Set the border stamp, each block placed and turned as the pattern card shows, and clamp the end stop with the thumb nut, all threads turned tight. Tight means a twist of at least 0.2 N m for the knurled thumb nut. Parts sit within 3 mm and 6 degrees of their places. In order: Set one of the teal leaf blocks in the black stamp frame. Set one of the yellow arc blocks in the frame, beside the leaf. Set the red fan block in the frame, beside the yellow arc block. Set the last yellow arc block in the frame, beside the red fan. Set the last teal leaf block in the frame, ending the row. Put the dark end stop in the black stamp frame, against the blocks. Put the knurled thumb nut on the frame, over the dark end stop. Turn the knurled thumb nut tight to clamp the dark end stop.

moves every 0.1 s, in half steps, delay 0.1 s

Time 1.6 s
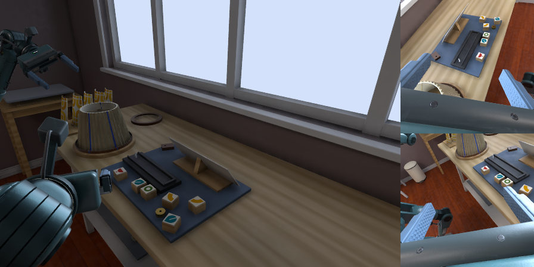C524 R445562337468540586594502534110e416583250 L386542459580552471450531419110e299575467

hold
B501499500
B503495501
B505490502
B508484503
B511480504
B513476505
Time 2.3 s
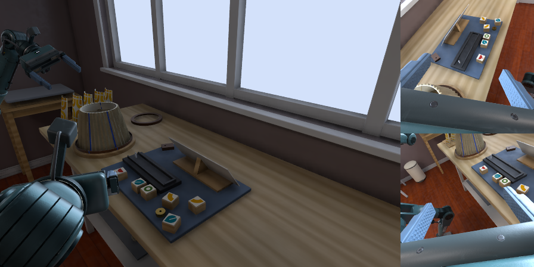C524 R451562335468540586594502534110e423583248 L390542457580552472451531419110e305575464

B515472505
B517468506
B518466506
B519465507
B520464507
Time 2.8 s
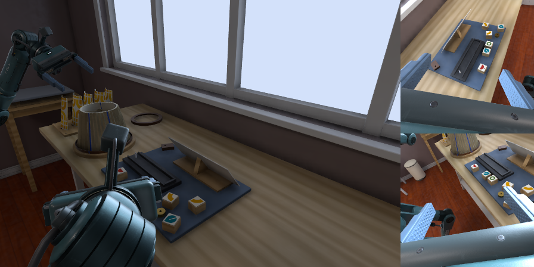C524 R468562330466540585593502536110e443583242 L405542451581552473453531418110e320575456

B520464507
B519464507
B519465507
B518467506
B517469505
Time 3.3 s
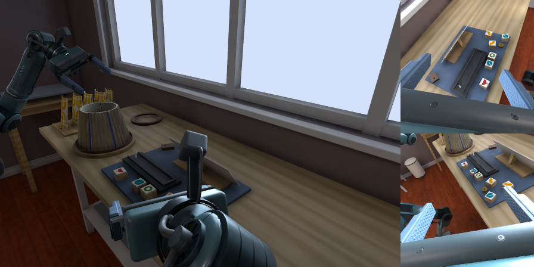C524 R489562325464540584592502539110e466583236 L423542444582552475455531416110e337575447

B515472505
B513476505
B510481504
B508485503
B505490502
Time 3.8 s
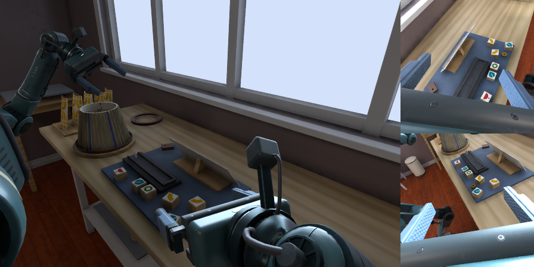C524 R503562322462540583591502541110e481583233 L435542440582552477456531416110e348575441

B503495501
hold
hold
hold
hold
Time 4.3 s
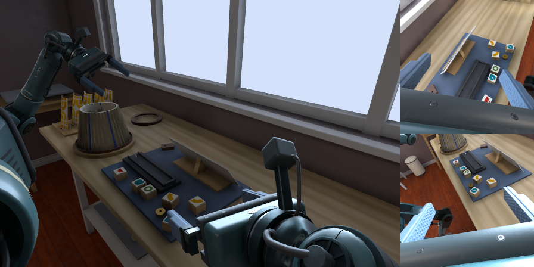C524 R505562321462540583591502541110e482583233 L437542439582552477456531416110e349575441

hold
R500506500 L500506500
R500520500e500518500 L500520500e500518500
R500534500e502536501 L500534500e502536501
R500540500e503542499 L500540500e503542502
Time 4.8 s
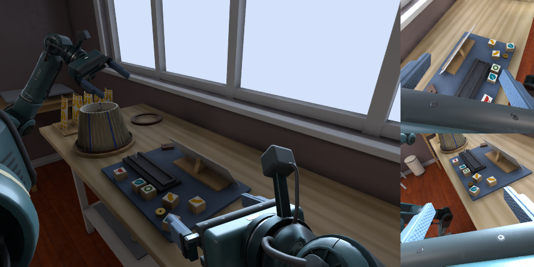C524 R505565321462540583591502541110e482584233 L437545439582552477456531416110e349576441

R500534500e503534499 L500532500e502534501
R500518500e502520501 L500518500e500520500
L500506500
hold
R500502500
hold
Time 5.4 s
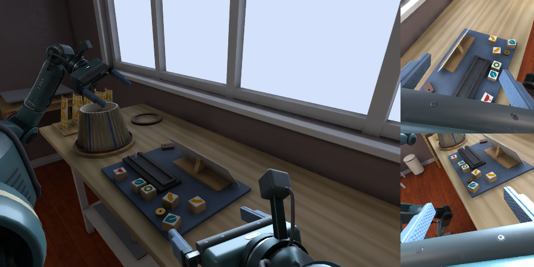C524 R505570321462540583591502541110e482592233 L437551439582552477456531416110e350584441

hold
L509504501499498502500
L522510501500498504500
L545520503498494511500
L570530504496490514500
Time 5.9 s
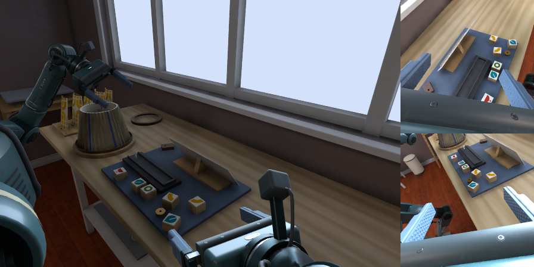C524 R505571321462540583591502541110e482592233 L440552439581554478457530415110e353583442

L586538504494490518500
L594542506493488519500
L595542507495488520500
L596542506495488520500
L596542506495488520500
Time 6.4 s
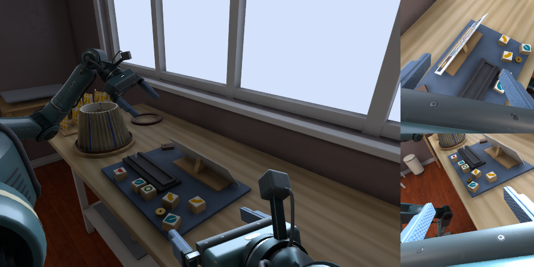C524 R505571321462540583591502541110e482592233 L464563441572567482461518409110e375579443

L594542506493490519500
L588540508493490519500
L585538506494490518500
L579536504495492516500
L573534506494492515500
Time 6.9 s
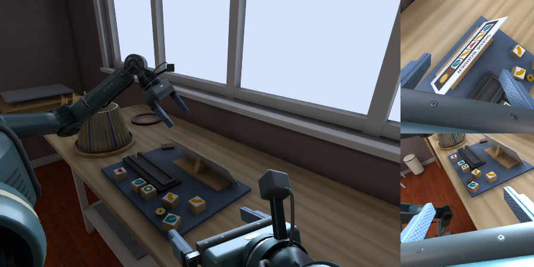C524 R505571321462540583591502541110e482592233 L489574442560578483467505406110e397572438

L560526505496494511500
L540516503498496508500
L521508503498498503500
L508504502
L502502501
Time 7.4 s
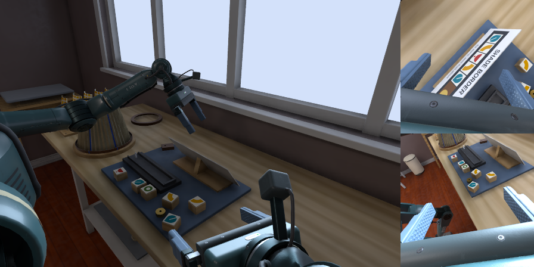C524 R505571321462540583591502541110e482592233 L501579443554582483471499404110e407568434

hold
L500500500500500500460
L498502492500500500460
L495506481500500500460e495522497
L489516459499502497460
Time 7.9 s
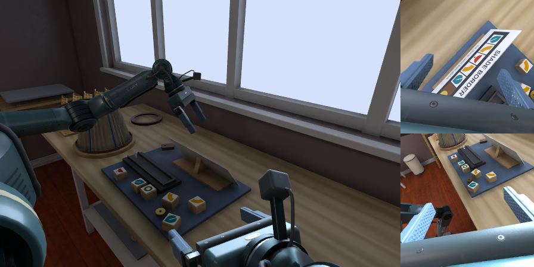C524 R505571321462540583591502541110e482592233 L500579442554582483471499404094e406570433

L485522435498504496460
L479526418498504496500
L476530410499504495500
L476532407499506495500
L477532405498506496500
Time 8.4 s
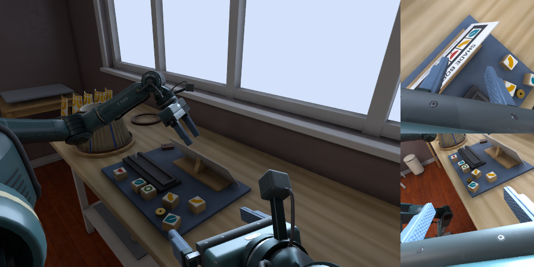C524 R505571321462540583591502541110e482592233 L495586422557580480468500405050e399583433

L477532405498506496500
L477532405497506494500
L476530410e490544478
L477530412498504496500
L479528413498506496500
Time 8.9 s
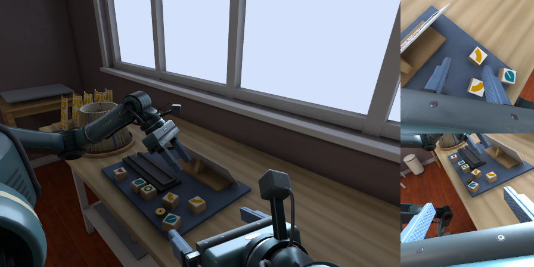C524 R505571321462540583591502541110e482592233 L489594397560577477464500407049e396595428

L480526419498506496500
L480524423498504496500
L480524431498504496500
L486518445
L492512463499502497500
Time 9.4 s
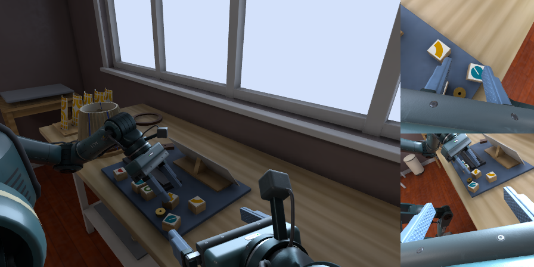C524 R505571321462540583591502541110e482592233 L483602377561574473460500408049e395602423

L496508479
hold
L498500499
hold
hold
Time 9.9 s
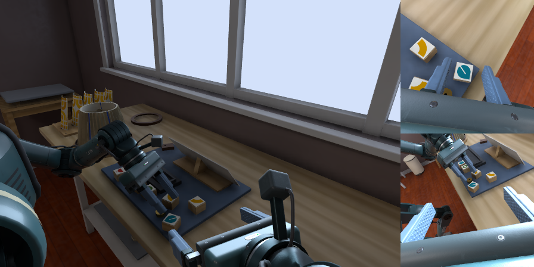C524 R505571321462540583591502541110e482592233 L483603373562574472460500409049e395603422

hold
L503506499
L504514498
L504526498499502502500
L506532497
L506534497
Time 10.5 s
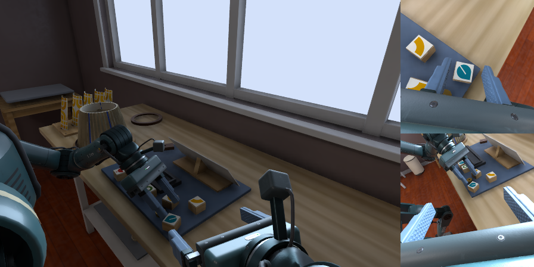C524 R505571321462540583591502541110e482592233 L483607372561574472459499409049e394604421

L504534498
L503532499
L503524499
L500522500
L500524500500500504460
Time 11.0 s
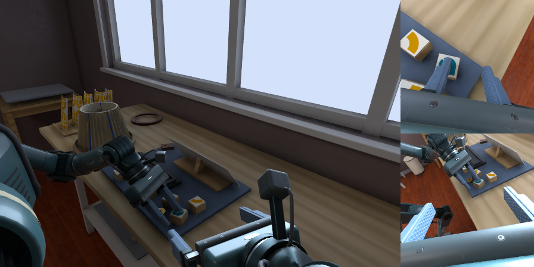C524 R505571321462540583591502541110e482592233 L484613372563573472459500409049e391607420

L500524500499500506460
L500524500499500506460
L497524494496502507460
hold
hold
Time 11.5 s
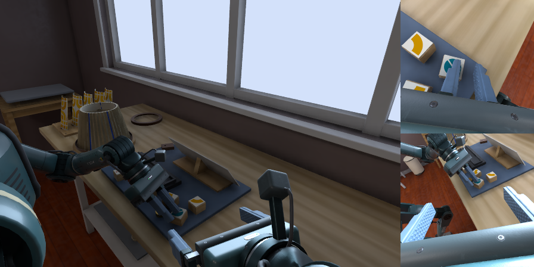C524 R505571321462540583591502541110e482592233 L485612373564572473459502409013e391607420

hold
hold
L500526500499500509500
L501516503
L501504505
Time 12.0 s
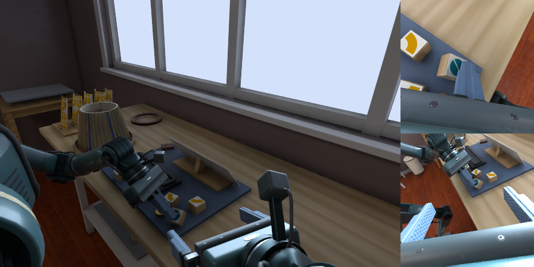C524 R505571321462540583591502541110e482592233 L484612371562573471458500409000e392607420

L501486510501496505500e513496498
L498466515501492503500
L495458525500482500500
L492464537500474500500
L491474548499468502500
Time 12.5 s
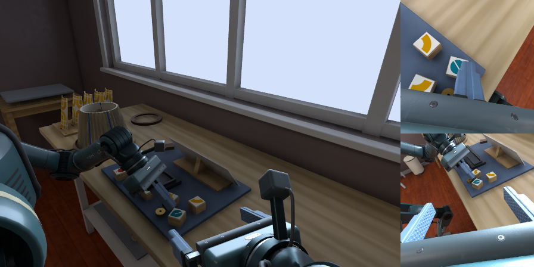C524 R505571321462540583591502541110e482592233 L484606376563574478467499405000e394605420

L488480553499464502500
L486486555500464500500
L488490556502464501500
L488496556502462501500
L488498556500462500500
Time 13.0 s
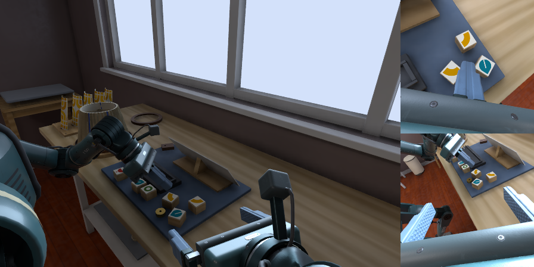C524 R505571321462540583591502541110e482592233 L480602390567575499500499400000e391604423

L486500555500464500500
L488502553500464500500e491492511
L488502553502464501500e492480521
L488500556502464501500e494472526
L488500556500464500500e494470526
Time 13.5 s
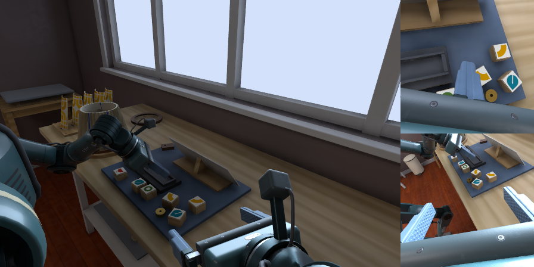C524 R505571321462540583591502541110e482592233 L477602405563575522534499406000e389602426

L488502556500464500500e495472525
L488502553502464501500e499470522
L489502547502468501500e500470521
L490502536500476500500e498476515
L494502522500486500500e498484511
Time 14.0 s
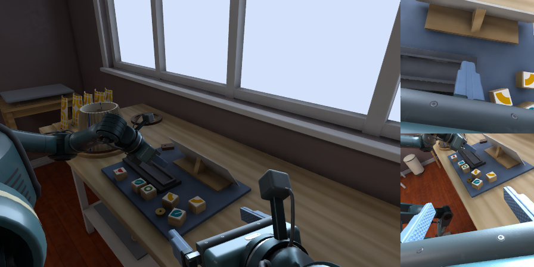C524 R505571321462540583591502541110e482592233 L473602420552575542563499423000e387593433

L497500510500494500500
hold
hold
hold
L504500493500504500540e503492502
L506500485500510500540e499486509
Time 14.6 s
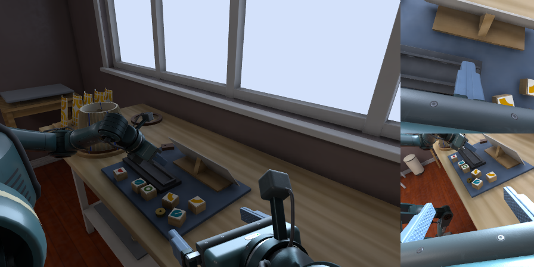C524 R505571321462540583591502541110e482592233 L473602421551575543566499424000e387592434

L508500475500520500540e496480511
L510500464500528500536e495486509
L512500456500532500500
L513502454500534500500
L514500453500536500500
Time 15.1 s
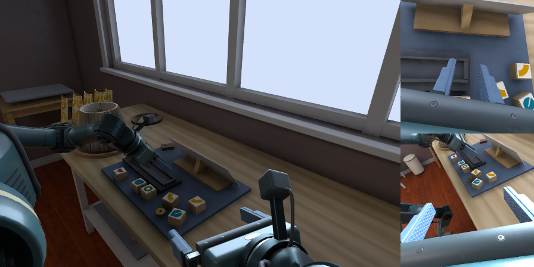C524 R505571321462540583591502541110e482592233 L476602412559574531547499412044e386589436

L514500453497536501500
L514500453498536499500
L513500454500536500500
L514500453500536500500
L514500453498534499500
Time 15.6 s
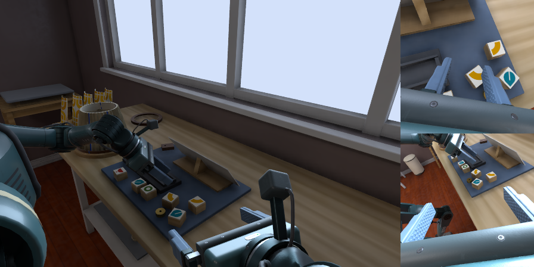C524 R505571321462540583591502541110e482592233 L480602399566575509514499401049e387588436

L514502453498534499500
L513506454500536500500
L513508454500536500500
L513512454500534500500
L515514455500532500500
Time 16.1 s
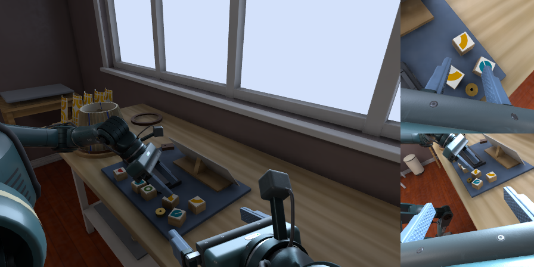C524 R505571321462540583591502541110e482592233 L483603388566574489484499401049e390588435

L513512459498530499500
L507508472498522499500
L504506481500516500500
L502504489
hold
